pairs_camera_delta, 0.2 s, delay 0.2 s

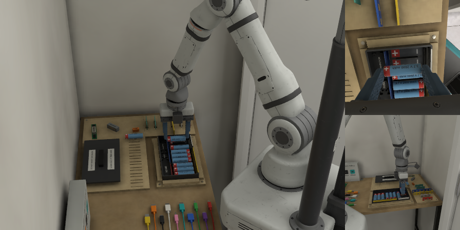R 13 68 1753, 0 82 57, 99 -6 9, 64. Base. Camera 1102, 0 -83 -56

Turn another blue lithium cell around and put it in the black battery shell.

position x=+3 y=+6 z=+3 grip=-10 | base forward=+0 left=+0 turn_left=+0.0
